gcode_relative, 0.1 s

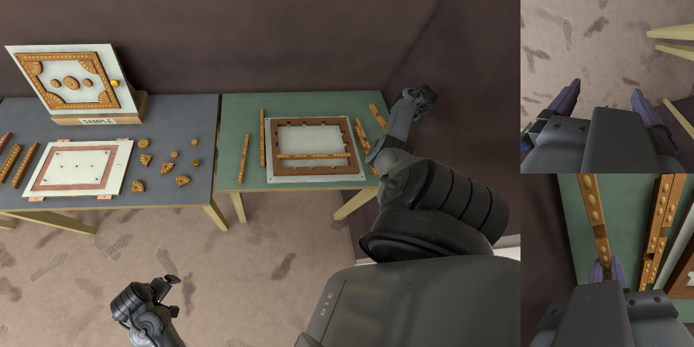R 8 -846 883, 0 -1 -100, 68 73 -1, 16. L 431 168 827, 0 0 -100, 0 -100 0, 94. Base. Head -58 64. Camera 193 -53 1638, 24 -37 -90, -84 -54 0

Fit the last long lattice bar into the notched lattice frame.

T1 G91 G1 X15.1 Y7.2 Z4.4 A0.2 B0.3 C3.8 S0.4
